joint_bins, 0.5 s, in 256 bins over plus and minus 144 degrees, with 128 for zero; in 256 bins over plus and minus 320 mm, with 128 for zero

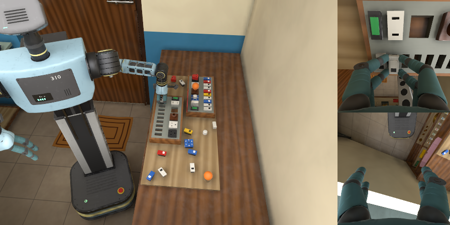R joints 126 44 -101 115 -60 92 159, 379 -130 427, 0 0 -100, 0 100 0, 112, tips 19 -66 131, 19 66 131, -19 66 131, -19 -66 131. L joints -56 -10 71 118 -132 87 -87, -45 496 76, -1 0 -100, 93 -38 -1, 16, tips 18 16 130, 19 -16 131, -19 -17 130, -19 16 130. Torso joints 807. Base. Camera 926 226 1132, -62 20 -76, 30 95 0

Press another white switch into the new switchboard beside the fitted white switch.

128 128 128 128 128 128 128 255 128 128 128 128 128 128 128 128 128 128 128 128 128 128 128 128 128 128 128 82 128 133 129 128 121 129 128 121 129 128 135 129 128 128 128 128
